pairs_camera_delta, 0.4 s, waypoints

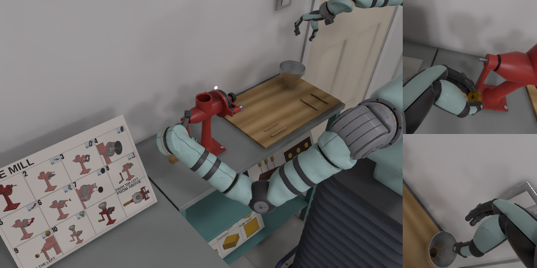R 392 -376 1427, -6 69 72, -75 -51 42, 44, tips 12 11 104, 20 68 105, 5 67 105. L -35 21 1194, 65 9 76, 76 -1 -65, 17, tips 13 -24 104, 20 -54 105, 6 -54 106. Base. Camera 1779, 0 -75 -67

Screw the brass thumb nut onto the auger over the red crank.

R: position x=+1 y=+0 z=+1 rotation rx=-0.1 ry=+0.1 rz=-0.2 middle middle_x=+0 middle_y=+1 middle_z=+0 | L: position x=-47 y=-21 z=-18 rotation rx=+9.5 ry=+8.3 rz=-10.2 grip=-15 thumb thumb_x=+1 thumb_y=-13 thumb_z=-3 index index_x=-1 index_y=+7 index_z=-2 middle middle_x=-1 middle_y=+8 middle_z=-4 | base forward=+0 left=+0 turn_left=+0.0
